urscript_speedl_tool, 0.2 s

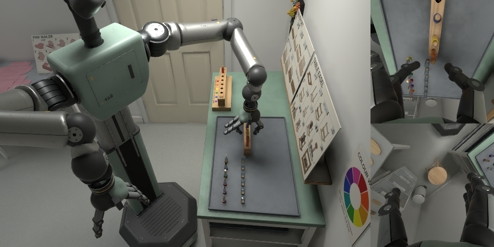R -266 690 362, 0 100 0, 72 0 70, 126, tips 0 -75 145, 23 74 147, 0 74 147, -23 74 147. L 176 955 870, -3 100 0, 99 3 -14, 48, tips 0 34 145, 23 -100 131, 0 -32 147, -23 -102 129. Base. Camera 1114, -9 70 71, 99 12 0

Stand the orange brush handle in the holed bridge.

speedl(in_tool([0.000, 0.000, 0.000, 0.00, 0.00, 0.00]), a=5) # right
rq_move(0) # right
set_thumb([0.000, 0.000, 0.000]) # right
set_index([0.000, 0.000, 0.000]) # right
set_middle([0.000, 0.000, 0.000]) # right
set_ring([0.000, 0.000, 0.000]) # right
speedl(in_tool([0.001, 0.006, 0.036, 0.00, 0.00, 0.00]), a=5) # left
rq_move(168) # left
set_thumb([0.000, -0.016, 0.000]) # left
set_index([0.000, 0.000, 0.000]) # left
set_middle([0.000, 0.017, 0.000]) # left
set_ring([0.000, 0.000, 0.000]) # left
set_base([0.000, 0.000, 0.00])
